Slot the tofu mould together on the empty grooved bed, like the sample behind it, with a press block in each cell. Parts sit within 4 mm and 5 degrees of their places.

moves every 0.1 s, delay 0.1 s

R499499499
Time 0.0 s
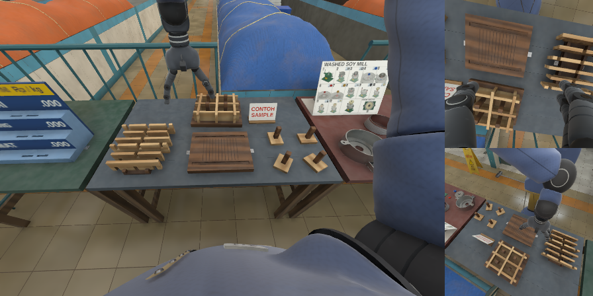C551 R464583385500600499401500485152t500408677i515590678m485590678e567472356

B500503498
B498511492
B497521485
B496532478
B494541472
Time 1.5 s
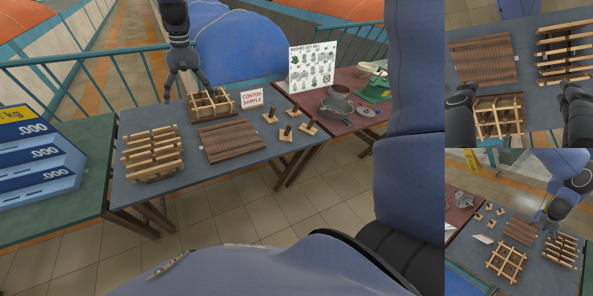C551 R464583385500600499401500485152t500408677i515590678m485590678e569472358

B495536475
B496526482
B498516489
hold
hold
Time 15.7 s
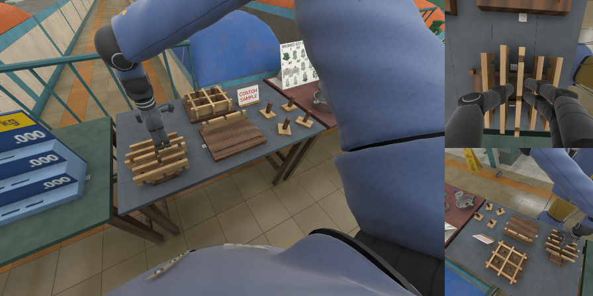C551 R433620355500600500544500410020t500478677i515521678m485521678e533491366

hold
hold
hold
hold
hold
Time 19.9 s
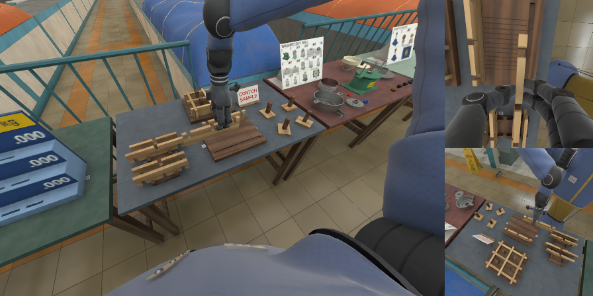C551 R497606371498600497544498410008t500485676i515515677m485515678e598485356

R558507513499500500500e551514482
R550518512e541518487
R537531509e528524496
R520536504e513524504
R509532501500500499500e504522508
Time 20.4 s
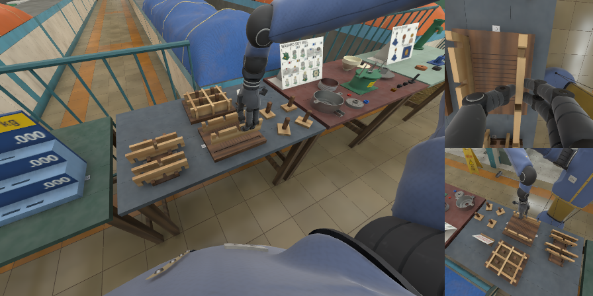C551 R523617377497600496544497410008t500485676i515515677m485515678e622493349

R502520500e502513506
R500508499
hold
hold
hold
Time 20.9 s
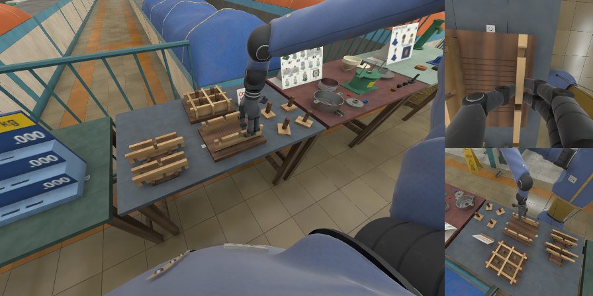C551 R525625377498600496544497410008t500485676i515515677m485515678e623498351

R499501498501500499500
R498503497
R498504497
R499503498500500499500
R500502498
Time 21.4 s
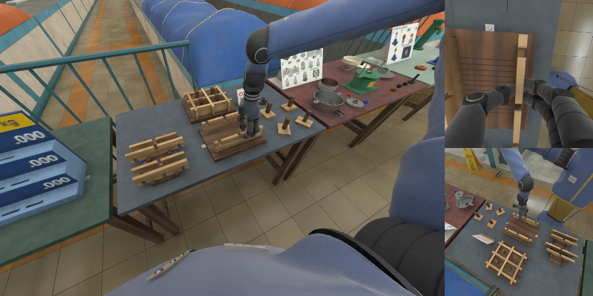C551 R525626377499600497544497410008t500485676i515515677m485515678e622499352

R499501499
R499502499
R499504499
R499505499t500522490m500481492
R499504499
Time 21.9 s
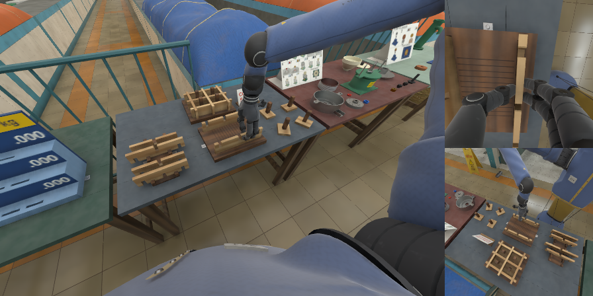C551 R525629377500600496544497410008t500485676i515515677m485515678e621500353

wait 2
R499499499t500516493i500487495m500486494
Rt500506498i500495499m500495499
Rt500499500i500501500m500501500
Rt500498500i500502500m500502500
Rt500497499i500503499m500503499
Rt500497500i500503500m500503500
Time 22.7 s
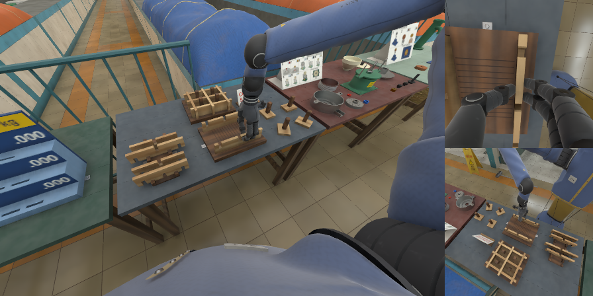C551 R525630377500600496544497410012t500483676i515517678m485517678e621501354

Rt500498500i500502500m500502500
Rt500498500
R499497499t500498500i500501500m500501500
R499485498m500501500
R495473497
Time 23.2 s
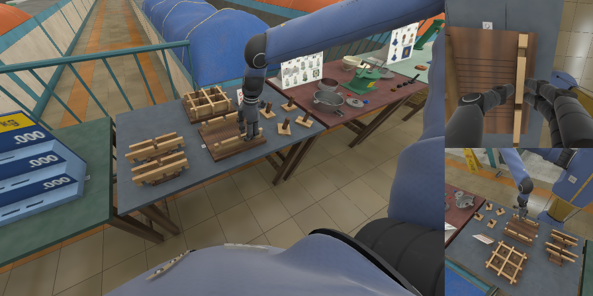C551 R524629377500600496544497410018t500479676i515520678m485520678e621501354

R479468491t500499500m500501500e488481498
R461471485e472479506
R449482481e460485514
R443492479501500500500e453492518
R441497478e450495519
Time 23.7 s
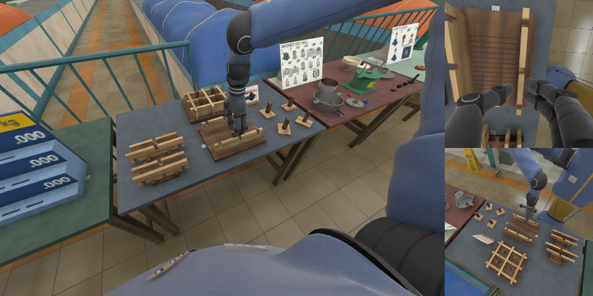C551 R510617372500600497544497410020t500478676i515520678m485521678e609491355

R441498477e448497518
R441499477e447499516
R441499477501500501500e444500513
R441499477e444500511
R441499478e444501508
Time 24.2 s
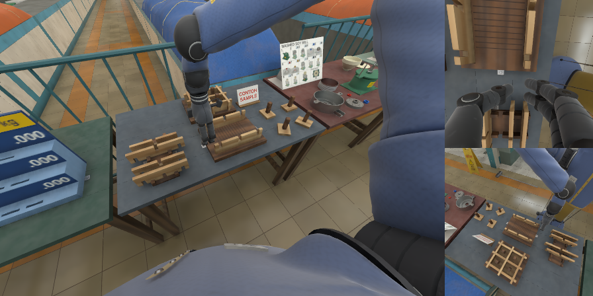C551 R475616358500600499544499410020t500478676i515520678m485521678e578488364

R441499478
R442500477501500500500
R444504478
R450509481e450509501
R464515486e464511502
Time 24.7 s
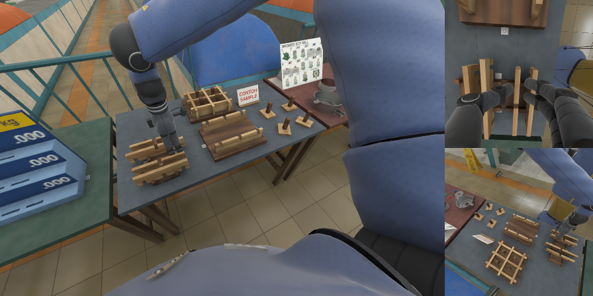C551 R444618346501600500544499410020t500478676i515520678m485521678e545489366

R480518492
R492513496
hold
hold
hold
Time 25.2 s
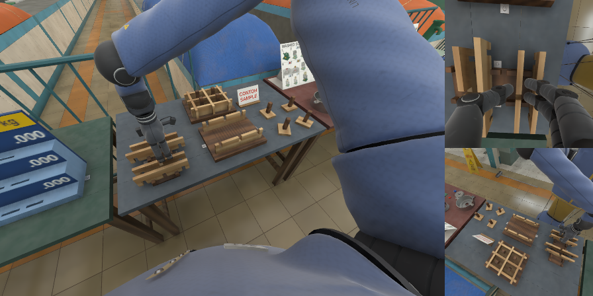C551 R437624343501600500544499410020t500478676i515520678m485521678e533493367

R499507499
R498515499
R499518499
R500516499
R500508499
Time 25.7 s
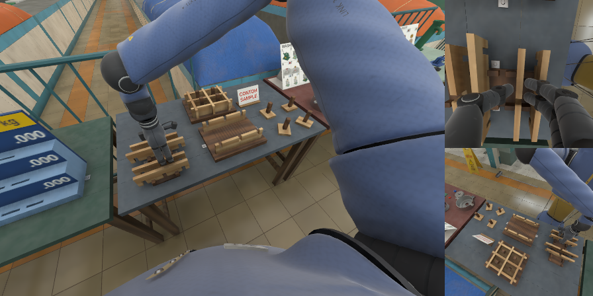C551 R436629343500600499544499410020t500478676i515520678m485521678e532497368

hold
R499499499
hold
Rt500503500i500497500m500496500
Ri500496500
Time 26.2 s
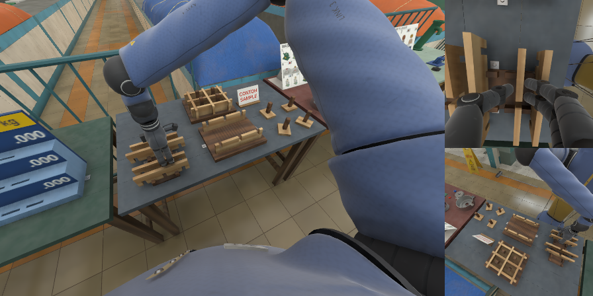C551 R437632344500600500544500410020t500478676i515520678m485521678e531499369

Rt500503500m500495500
Rt500503500i500496500m500495500
Rt500503500i500496500
Rt500499500i500501500m500499500
Rt500510496i500494497m500492497
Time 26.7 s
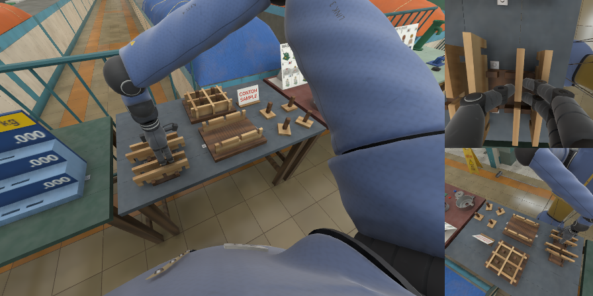C551 R437632343500600500544500410012t500481676i515516678m485516678e531499369

Rt500520491i500485494m500484493
R499498499t500527486i500480491m500479490
R499488499t500525487i500480491m500479490
R499476499t500525487i500479491m500478490e507485495
R500462498e510474490
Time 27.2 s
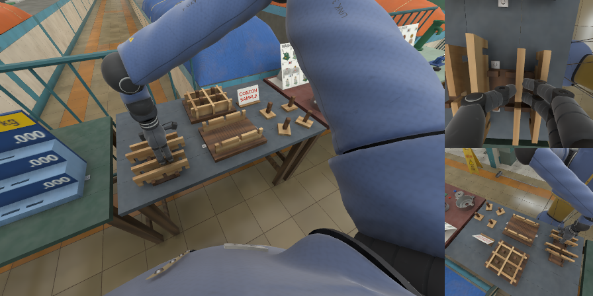C551 R437629343500600500544499410008t500484675i515514677m485515678e532498368

R502452499501501500500
R511450506500508500500
R523457513499517500500
R532473517499525500500
R534488518499529500500e541502503
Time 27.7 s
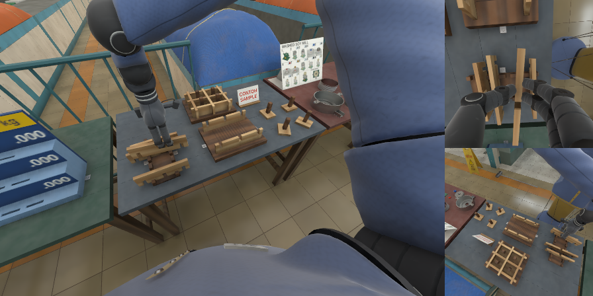C550 R444606348500600500527500404008t500484675i515514677m485514678e544484364

R532495518499531500500e539506504
R529498516499530500500e536509504
R527499515499530500500e534510503
R528499515499531500500e535510502
R528499514500530500500e534507500
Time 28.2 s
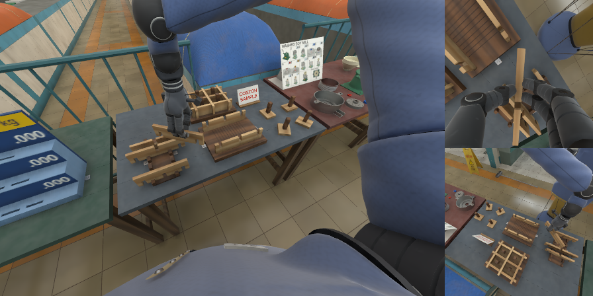C551 R461604357498600498470498405007t500484675i515514677m485514678e565487365

R528499515500530500500e531494493
R530499516500531500500e532491490
R531498516500530501500e536502493
R535501518500529501500e541512496
R536505520500527500500e539513497
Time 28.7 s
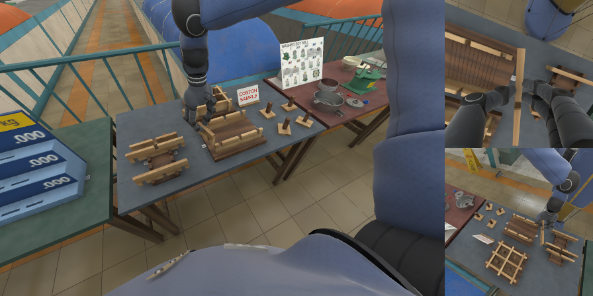C551 R475604366497600499426497433007t500484675i515514677m485514678e583487362

R529510516500518500500e529512498
R519512510500509500500
R508507503
hold
hold
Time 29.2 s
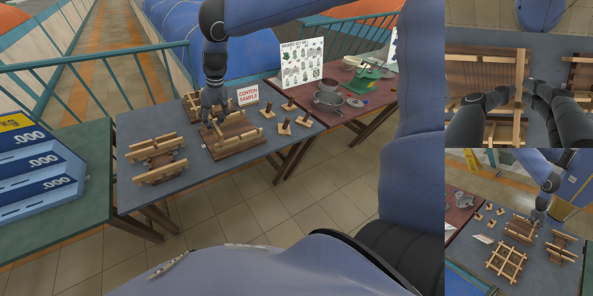C551 R489609373495600499410496457007t500484675i515514677m485514678e596492361

hold
R500505500500500499500
R500510501499500498500
R499512500
R498511499
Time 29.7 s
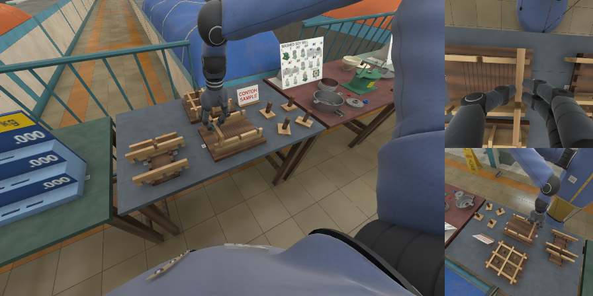C551 R489613374497600499410497457007t500484675i515514677m485514678e594493362

R499512498
R499514498m500477489
R499517499
R499517500
R499516499e497508504
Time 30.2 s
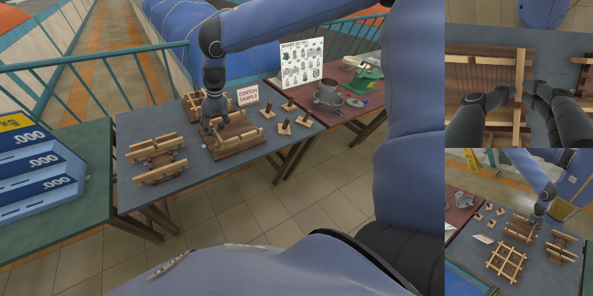C551 R489621373498600498410497457007t500484675i515514677m485514678e593499365

R500515498e497509504
R499512498e499510504
R500508499
R500503500
hold
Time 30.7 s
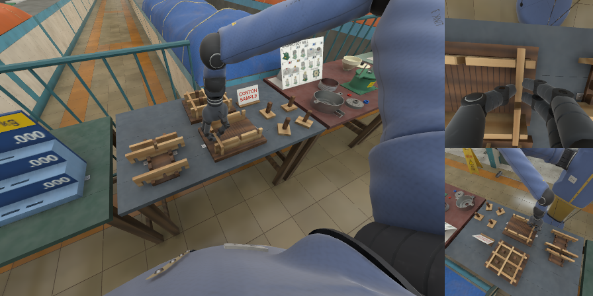C551 R489629373497600499410497457007t500484675i515514677m485514678e592503367

R499499499
hold
Rt500519492i500485494m500482493
Rt500506498i500495498m500494498
Rt500499500i500501500m500501500
Rt500498500i500502500m500502500
Rt500497500i500503500m500503500
Ri500502500
hold
Ri500502500m500503500
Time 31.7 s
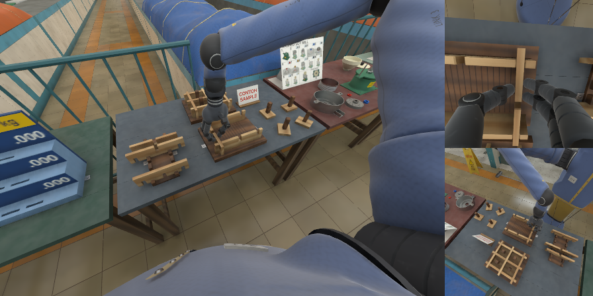C551 R489629373497600499410497457015t500480675i515518677m485518678e592503367

R499497498t500499501
R498486499500499499500t500498501i500502501
R495475499500497499500
R479472499500489500500
R463475499500480500500t500499500i500501500e467482501
R455485500501474499500e455484503
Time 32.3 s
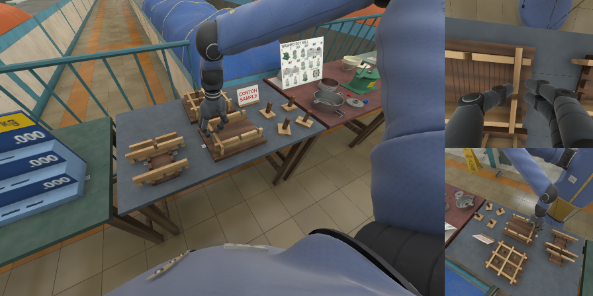C551 R485620373498600499414497450020t500478676i515520678m485521678e589499366

R454492501501471499500e454489504
R457497500500470500500e457494504
R461498500501470500500
R462499499501470500500
R462499499501471500500
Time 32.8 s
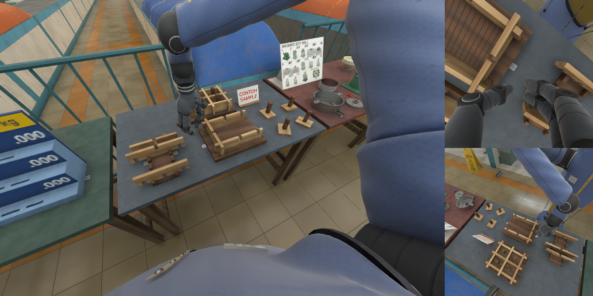C551 R464616374500600498447498415021t500478676i515521678m485521678e565491367

R461499500501471500500e462494497
R461499500501471500500e461494496
R459498500501471501500e460495495
R457500500501471501500
R456504499501472500500
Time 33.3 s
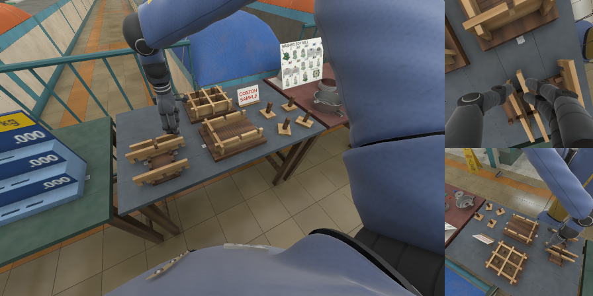C551 R444616374501600499500499400021t500478676i515521678m485521678e542488365

R456509499501475500500
R466515500501483501500
R479518499501491501500
R492511499501496501500
hold
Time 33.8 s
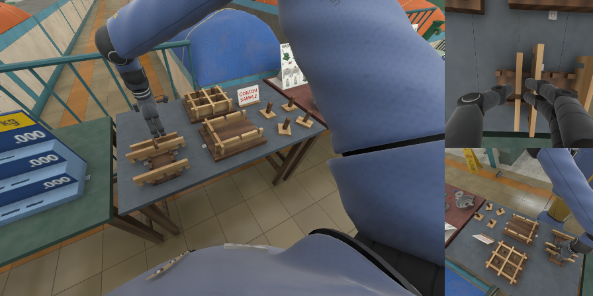C551 R423622375501600500542499409021t500478676i515521678m485521678e522491363

R500499499
hold
R499501499
R500507499e498505502
R500514499500501500500e497510504
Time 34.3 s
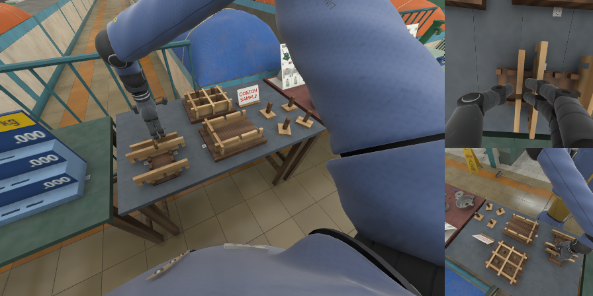C551 R421624374500600501544501410021t500478676i515521678m485521678e521491363

R500518499e496513505
R499517499
R499509499
hold
hold
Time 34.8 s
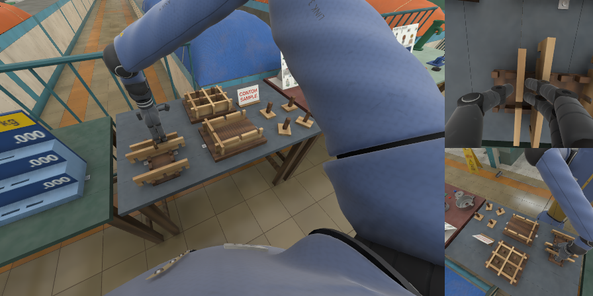C551 R422632374500600500543500410021t500478676i515521678m485521678e520496365

hold
hold
Rt500504500i500495500m500495500
hold
Rt500504500i500495500m500495500
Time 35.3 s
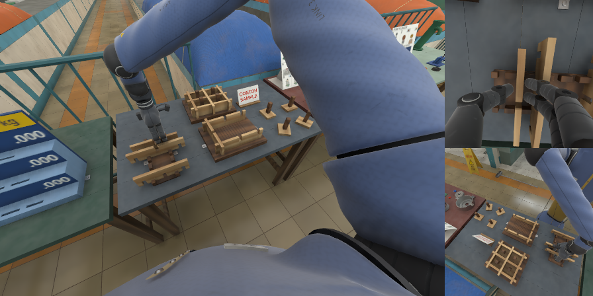C551 R422632374500600500543500410019t500479676i515520678m485520678e520496365

Rt500504500i500496500m500496500
Rt500507498i500495498m500494498
Rt500517492i500487494m500486494
Rt500525487i500480491m500480491
Rt500522489i500483492m500482492
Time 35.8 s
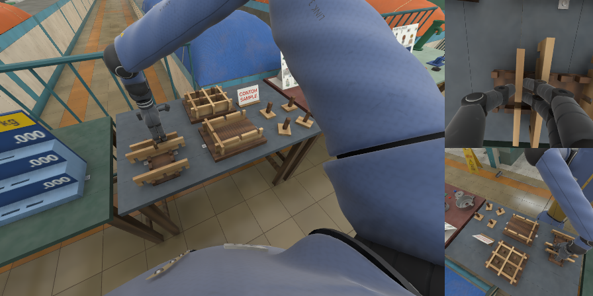C551 R422632374500600500543500410009t500483676i515515678m485515678e520496365

R499493499t500522489i500481492m500481491
R499482499t500523489m500480491
R500468499
R500456499
R508451500499502500500e515472489
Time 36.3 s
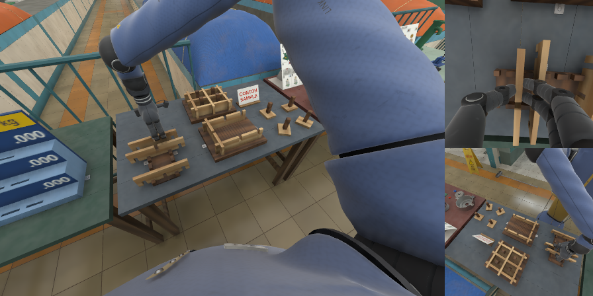C551 R422625374500600501543501410008t500484675i515515677m485515678e522492363

R522454503499506500500
R538464506500511500500
R552480509499516500500
R558493510499520500500e556501507
R560499510499524500500e557504506
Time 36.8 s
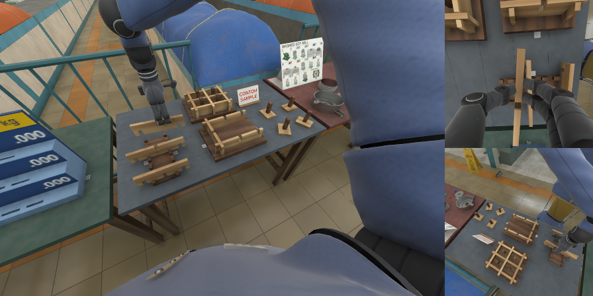C551 R434605377499600501532501405008t500484675i515515677m485515678e541480361

R560499509499526500500e557507504
R560499509499527500500e558509502
R559499509499528500500e556509499
R560500510499530499500e557509496
R560499510499530500500e557512494
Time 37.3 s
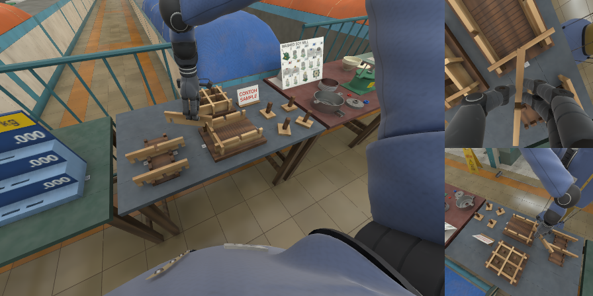C551 R470605383498600500480499402008t500484675i515515677m485515678e573483362

R559499509500529500500e557512491
R559499509500528500500e555511488
R558498510500527500500e552512486
R559498510500525500500e551511483
R559499509500523499500e550511481
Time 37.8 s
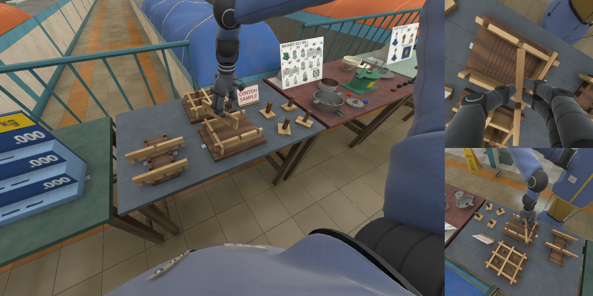C551 R499605389497600500435498424008t500484675i515515677m485515678e605488356

R556500508500520499500e545512481
R552502508500517499500e541513482
R542506507500512500500e532512485
R528511504500506500500
R514511502
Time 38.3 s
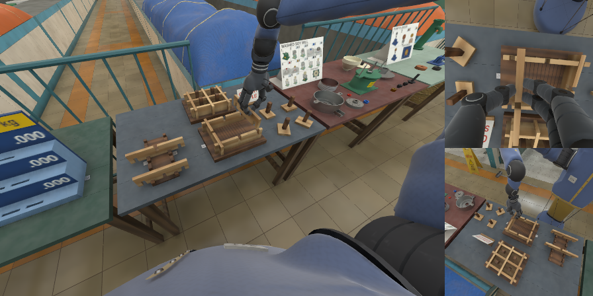C551 R530606395497600501411497454008t500484675i515515677m485515678e628494345

hold
R500499499
hold
hold
hold
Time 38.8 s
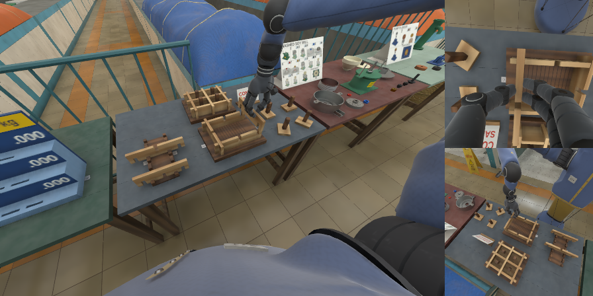C551 R536610396497600501410498456008t500484675i515515677m485515678e631496345

R498501500499500499500
R497503500498500498500
R497504499
R498504499
R500507499
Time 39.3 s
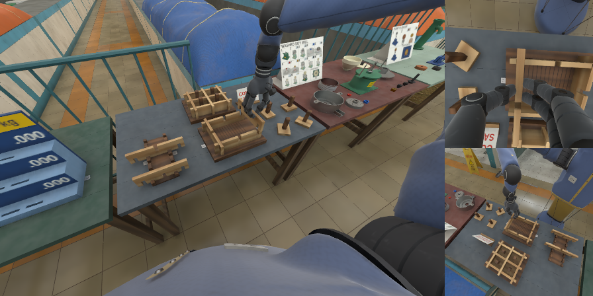C551 R535611396498600499410498456008t500484675i515515677m485515678e629497346

R500510499
R499513499
R499515499
R499516499
R499516498e500509504
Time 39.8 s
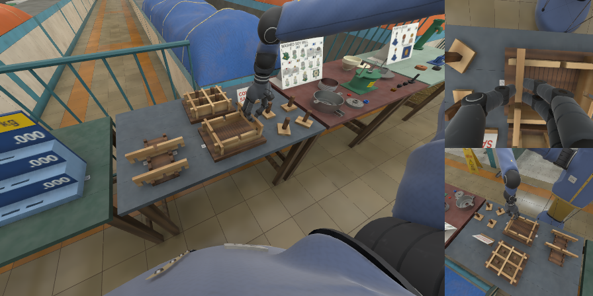C551 R535619396499600499410498456008t500484675i515515677m485515678e628501349

R499516498e500508504
R499514499
R499511499
R500508499
R500504499
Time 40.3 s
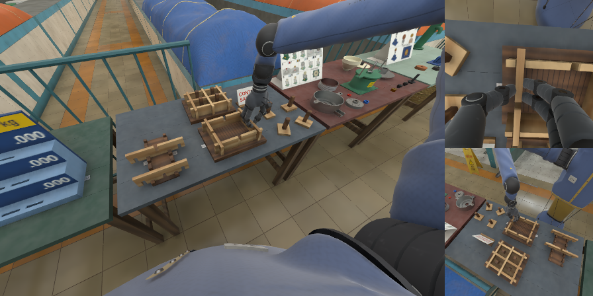C551 R535628396499600499410498456008t500484675i515515677m485515678e628505351

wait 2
Rt500517492i500486494m500484493
Rt500506498i500495498m500495498
Rt500499500i500501500m500501500
Rt500498500i500502500m500502500
Rt500497500i500503500m500503500
